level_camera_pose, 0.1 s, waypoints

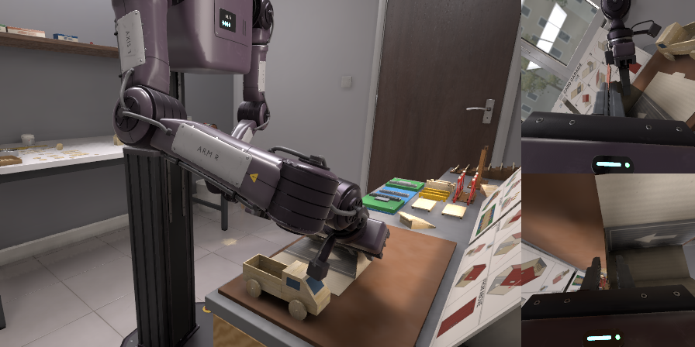R 198 279 543, 46 67 59, -78 -1 62, 22. L 78 211 632, 65 -10 -75, -29 88 -37, 1. Base. Camera 338, 1 24 97, 100 -3 0
R549570386546567559422499562022 L519553408565490425471588463001 B500500500

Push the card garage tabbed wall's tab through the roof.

R548569383546567559421500562062 L520553408565490425468586461000
